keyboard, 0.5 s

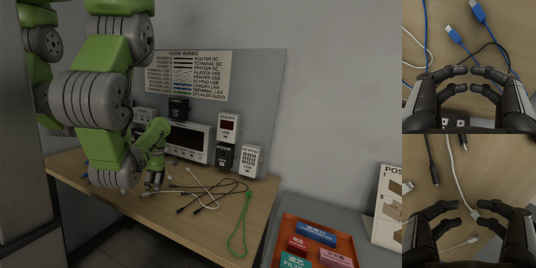R -163 452 727, -5 100 1, -3 0 -100, 26, tips 18 -21 130, 18 21 130, -18 21 131, -18 -21 131. L -524 412 1063, 2 100 4, -94 0 33, 3, tips 19 9 130, 18 -9 131, -18 -9 131, -18 9 131. Base. Camera 1336, 2 28 96, 100 -6 0

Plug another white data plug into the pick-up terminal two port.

R> d62 r10 w94 e35 L> x1
